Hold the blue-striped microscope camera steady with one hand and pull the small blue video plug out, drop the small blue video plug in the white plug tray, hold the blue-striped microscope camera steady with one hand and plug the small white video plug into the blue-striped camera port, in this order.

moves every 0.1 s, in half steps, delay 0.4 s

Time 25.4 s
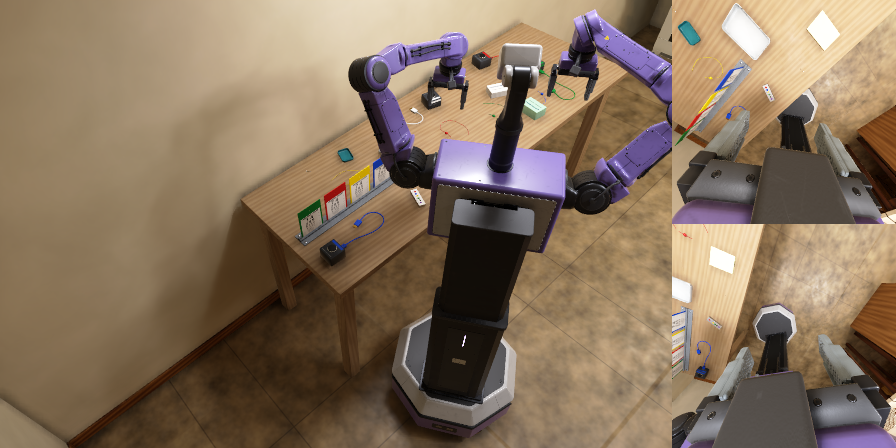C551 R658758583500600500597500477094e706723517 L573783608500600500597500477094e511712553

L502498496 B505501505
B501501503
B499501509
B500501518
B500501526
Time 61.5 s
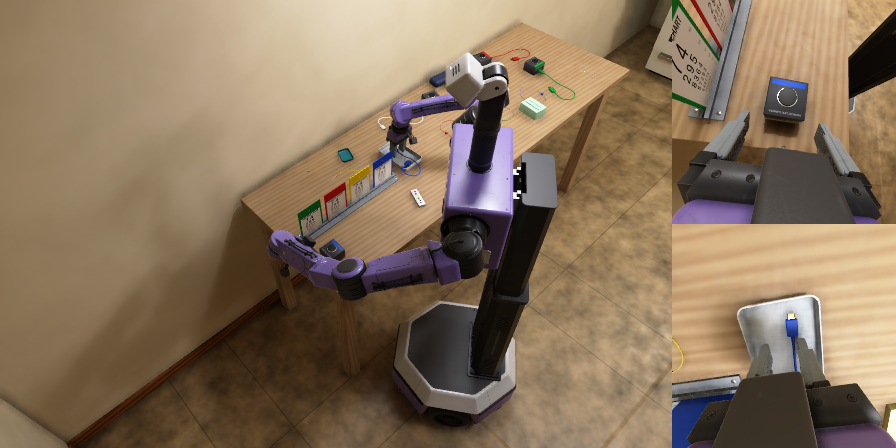C551 R540874651494600506573500568038e623796631 L467867520549578539563500422094e496792443

R485458551496400492500e461484526
R483486555499396490500e454482528
R483496555501396490500e455480526
R483498555503398490500e451476525
R485498557505398490500e451476523
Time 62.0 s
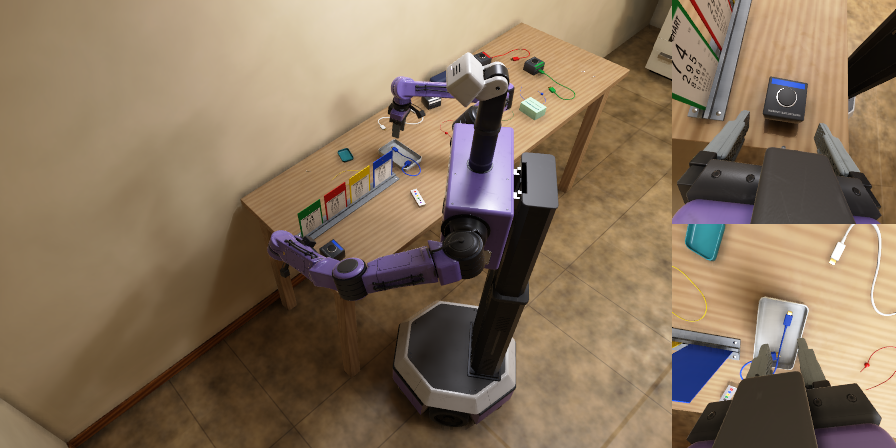C551 R540851657494600502532500595038e622794632 L467867520549578539563500422094e496792443

R485500557506396492500
R483500559508396492500
R483500559508396494500
R481500559510398495500
R481502559510398497500
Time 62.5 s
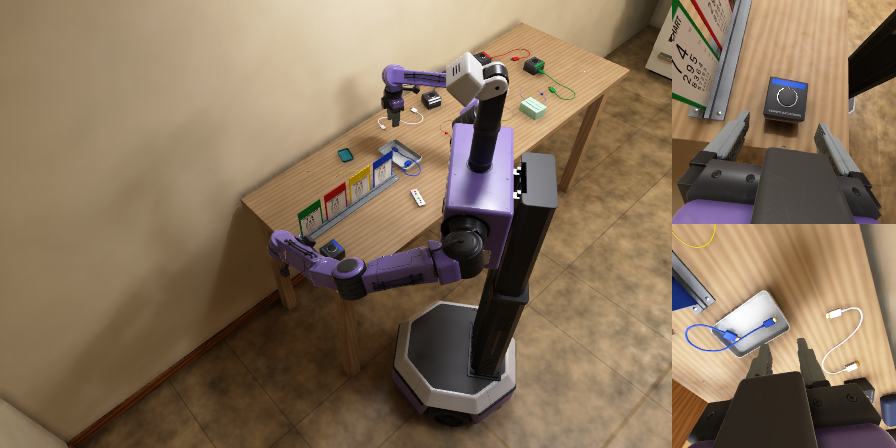C551 R536850670502600500452501588038e611789638 L467867520549578539563500422094e496792443

R479506559510398499500
R477524557510396501500
R477548555510398503500
R480580545508414504500
R482596535506432504500
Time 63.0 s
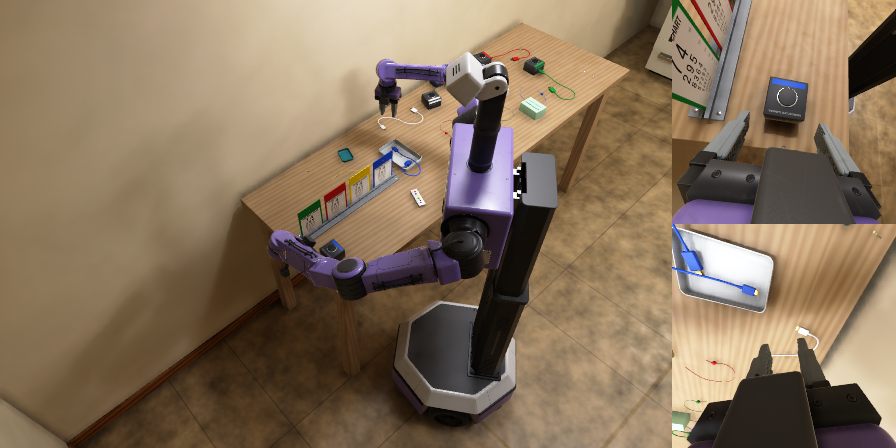C551 R532851684503600509403501525038e603782641 L467867520549578539563500422094e496792443

R489586523504456502500
R491564514502474502500
R496536506
R500516500500496502500
hold
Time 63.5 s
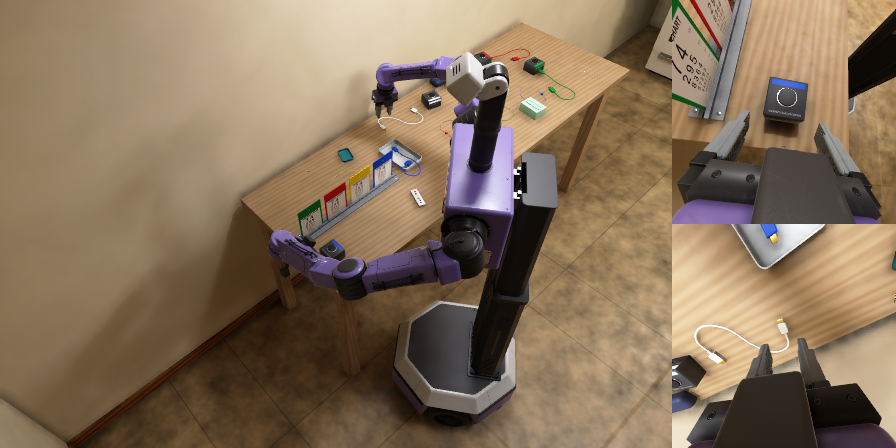C551 R527865694494599513409500458038e589773642 L467867520548578539563500422094e496792443

hold
R500500500
hold
hold
R500510502
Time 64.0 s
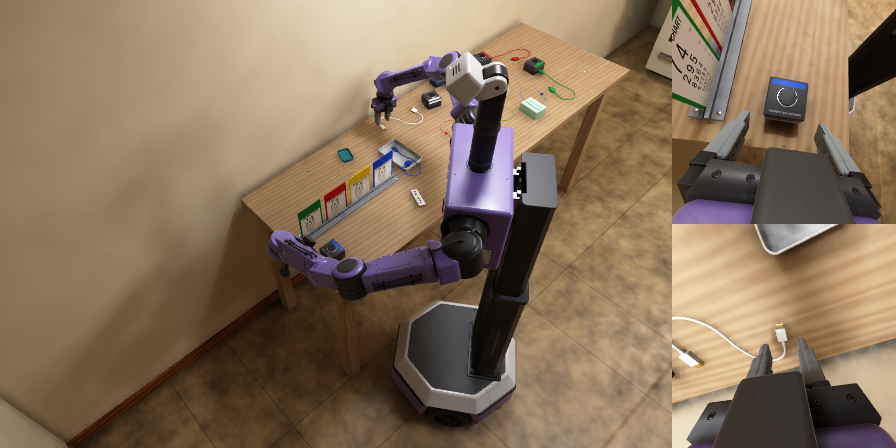C551 R527871695493599513413500451038e585773642 L467867520549578539563500422094e496792443

R500522504500500500495
R498534508
R496536508502502500500
R496534508
R498526506
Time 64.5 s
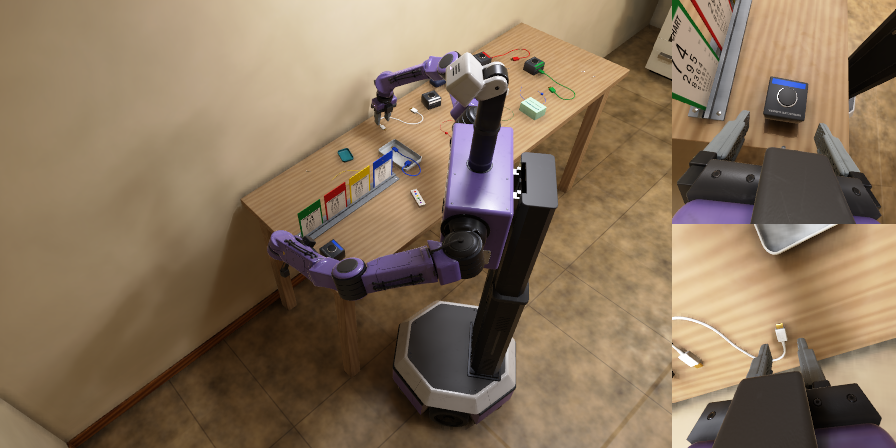C551 R527872696493599513413500451038e584773642 L467867520549578539563500422094e496792443

R500516504
R500506502500500502497
R500502500500500500497
R502500500500500500500
hold
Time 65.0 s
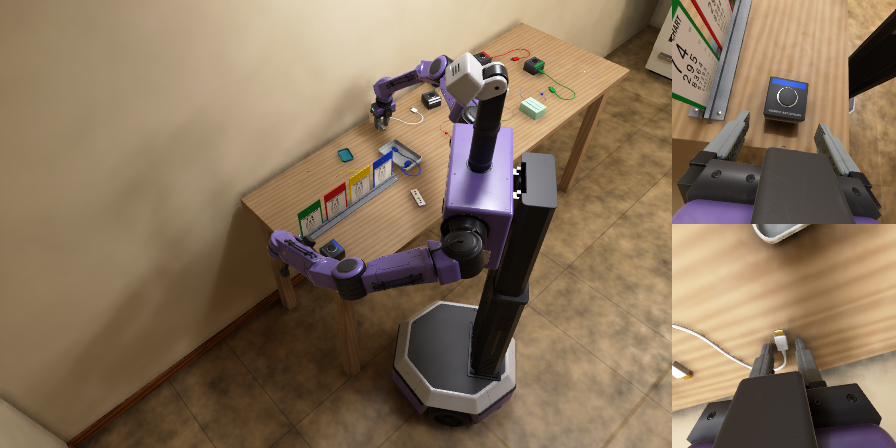C551 R526880697493599514413500451033e577776641 L467867520549578539563500422094e496792443

R500500500500500500470
hold
hold
hold
hold
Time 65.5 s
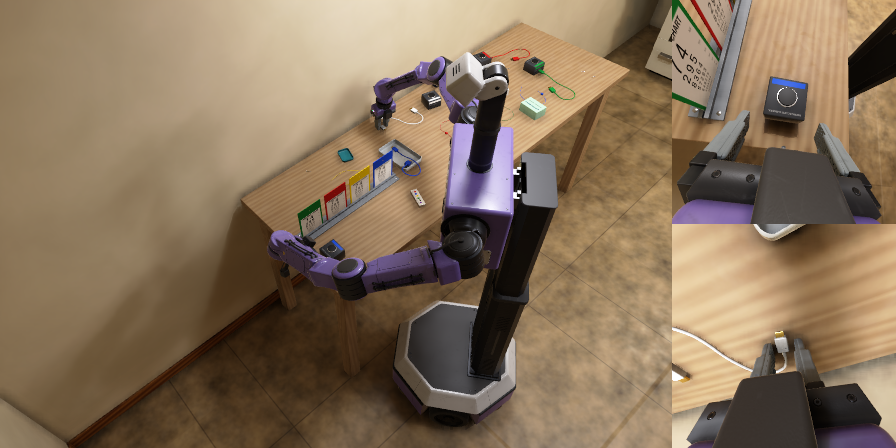C551 R526880697493599514413500451017e577776641 L467867520549578539563500422094e496792443

hold
R504480498
R510458499500502502500
R516424497500504502500
R524402495498508500500
R532384494498510500500
R542378498498512498500e621580486
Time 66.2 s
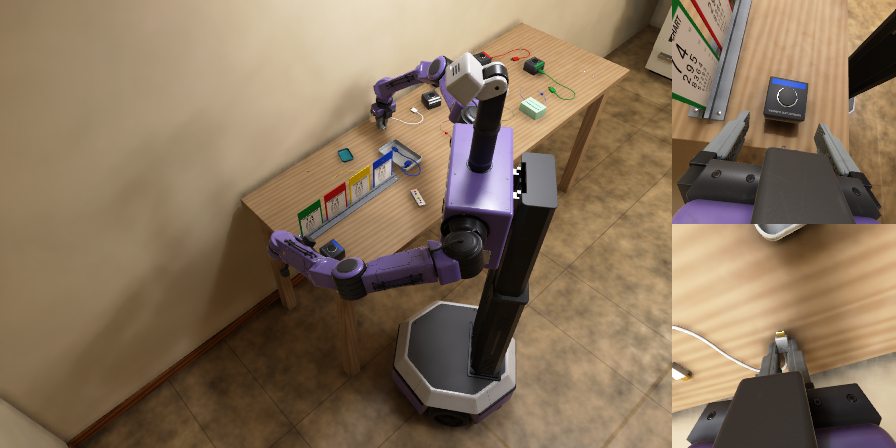C551 R526877697492599514413500452015e580774641 L467867520549578539563500422094e496792443

R550376505500516498500
R563372513502518496500
R561368511500520498500
R562368509502522498500
R556366507512526503500
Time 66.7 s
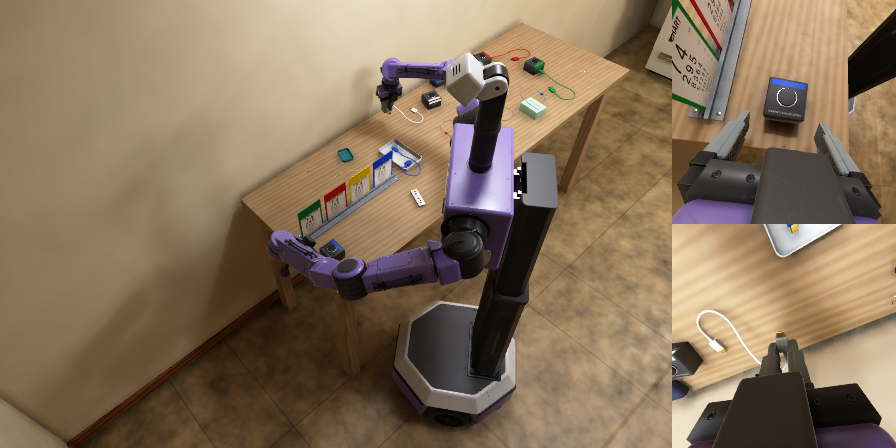C551 R534852697492599514409499459015e605785640 L467867520549578539563500422094e496792443

R550366505522528507500
R542364500531532512500e529520486
R536362496535536514500e521514489
R528370491533538516500
R523384489527536515500
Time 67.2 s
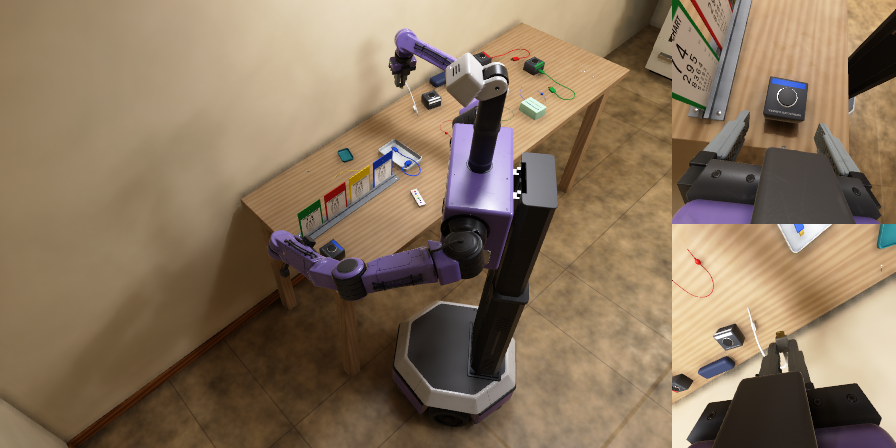C551 R547822699492597522403498476015e614791636 L467867520549578539563500422094e496792443

R515412491519528511500
R508438492512518507500
R504468496506510504500
hold
hold
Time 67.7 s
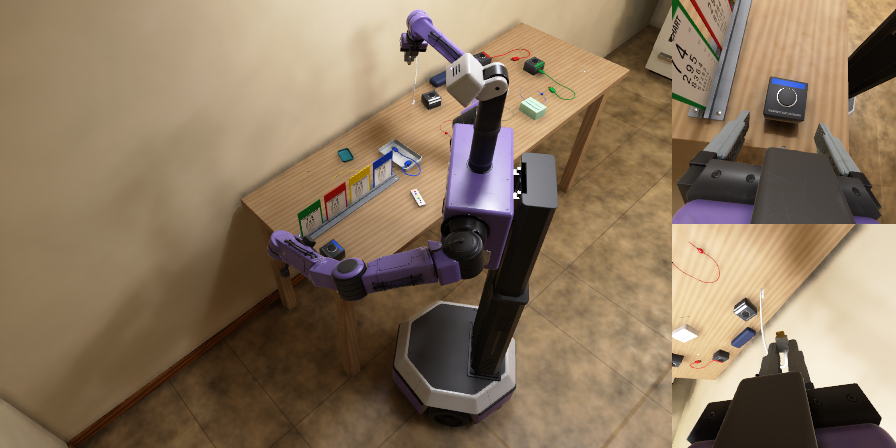C551 R553794697491588546401489501015e618792635 L467867520549578539563500422094e496792443

hold
hold
hold
hold
hold
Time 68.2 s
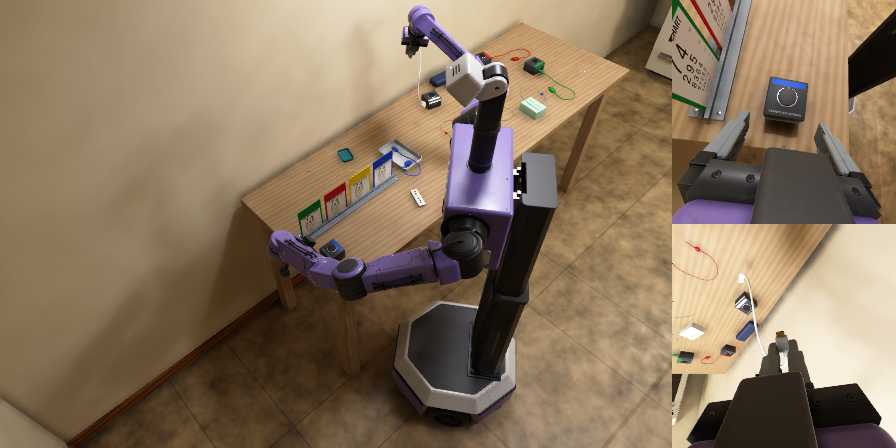C551 R554790697491587549401487505015e617791635 L467867520549578539563500422094e496792443

hold
hold
hold
hold
hold
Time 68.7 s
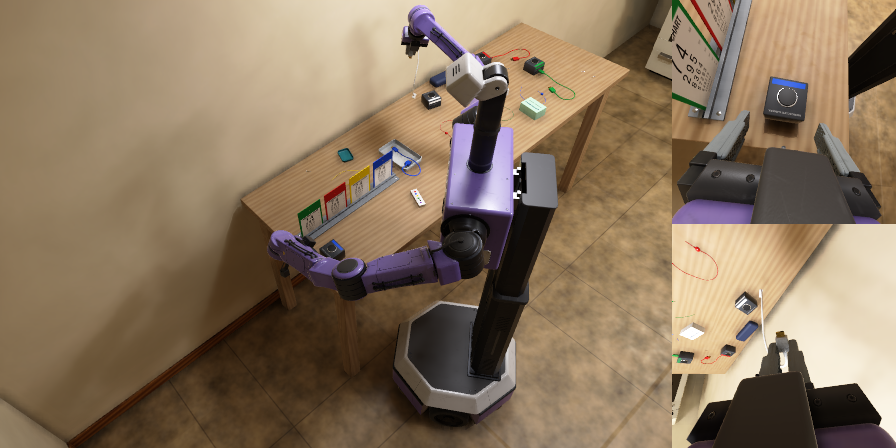C551 R554790697491587549401487505015e617791635 L467867520549578539563500422094e496792443

hold
hold
hold
hold
hold
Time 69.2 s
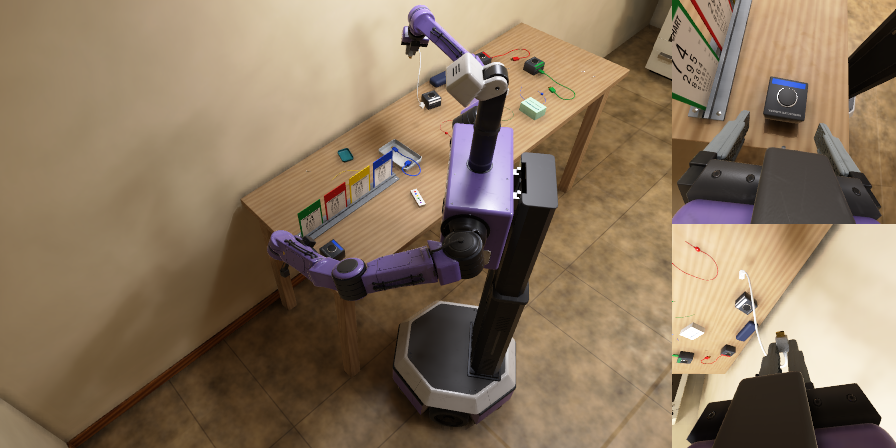C551 R554790697491587549401487505015e617791635 L467867520549578539563500422094e496792443

hold
hold
hold
hold
hold
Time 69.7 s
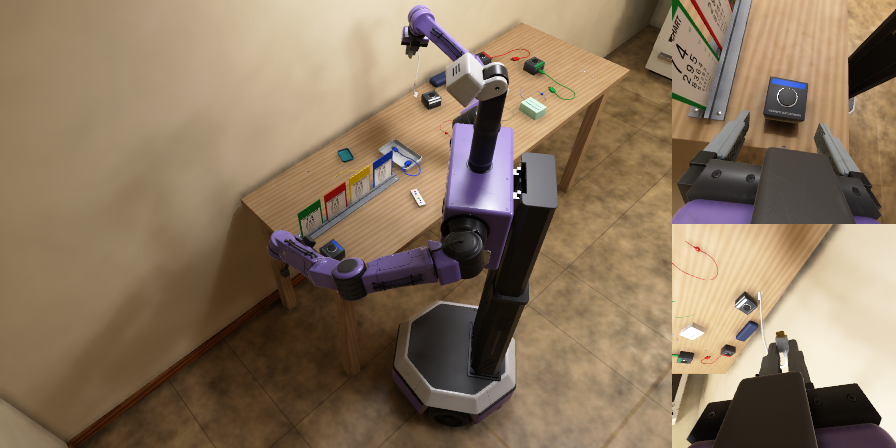C551 R554790697491587549401487505015e617791635 L467867520549578539563500422094e496792443

hold
hold
hold
hold
hold
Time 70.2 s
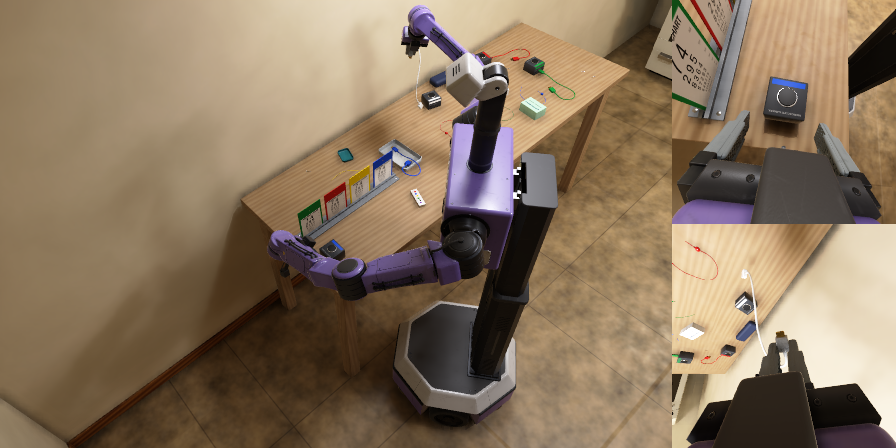C551 R554790697491587549401487505015e617791635 L467867520549578539563500422094e496792443

hold
hold
hold
hold
hold
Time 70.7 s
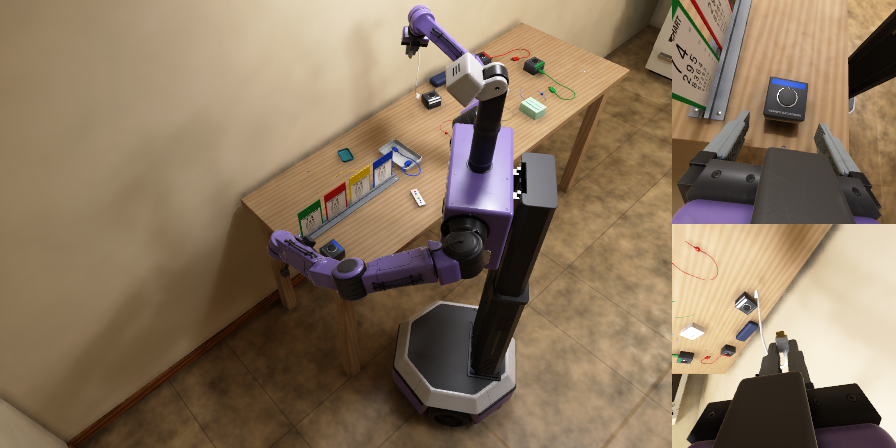C551 R554790697491587549401487505015e617791635 L467867520549578539563500422094e496792443

hold
hold
hold
hold
hold
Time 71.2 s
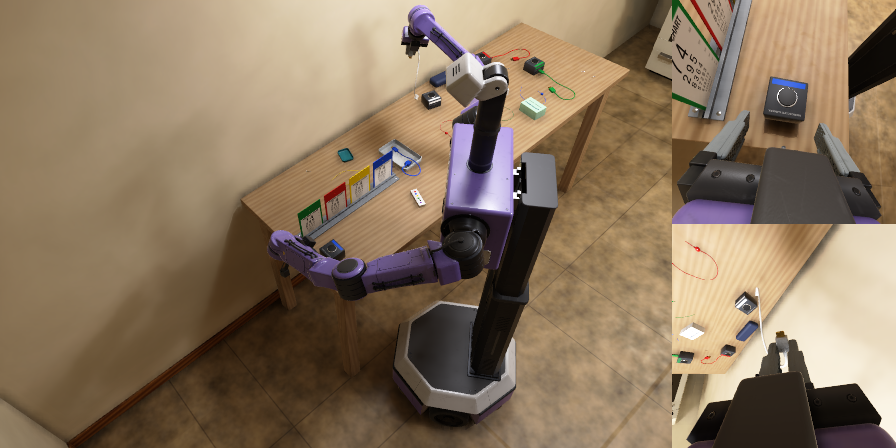C551 R554790697491587549401487505015e617791635 L467867520549578539563500422094e496792443

hold
hold
hold
hold
hold
